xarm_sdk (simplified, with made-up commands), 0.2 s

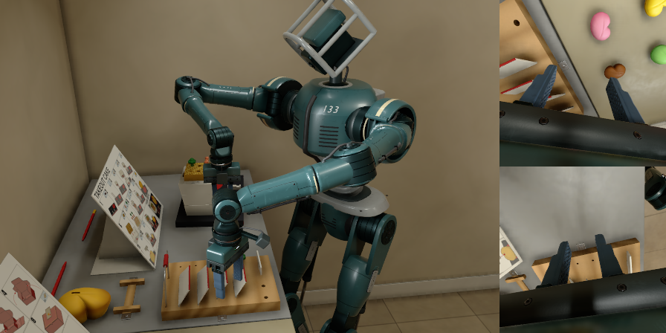R 366 -151 174, 0 -1 -100, -80 60 0, 34. L 600 166 151, 0 -1 -100, 95 32 0, 68. Base. Camera 1170 904 836, -61 -70 -38, -75 66 -2
right.set_servo_cartesian([365.8, -150.6, 173.7, -180.0, -0.4, -127.0])
right.set_gripper_position(262)
left.set_servo_cartesian([599.9, 166.2, 151.2, -179.9, 0.3, 108.6])
left.set_gripper_position(526)
base.move(0.0, 0.0, 0.0)

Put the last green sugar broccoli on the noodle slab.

right.set_servo_cartesian([382.0, -102.9, 149.7, -180.3, 0.0, -126.0])
left.set_servo_cartesian([599.9, 166.1, 151.2, -179.9, 0.3, 108.6])
base.move(-0.2, -0.2, 0.0)
